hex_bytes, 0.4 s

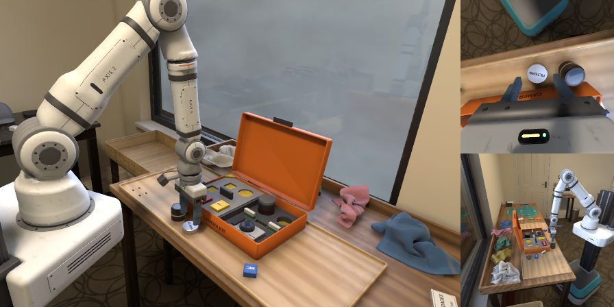R -97 581 858, 0 100 0, -61 0 79, 66. Camera 645, 2 39 92, 100 -5 0

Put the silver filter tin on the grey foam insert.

80080195080080080066F
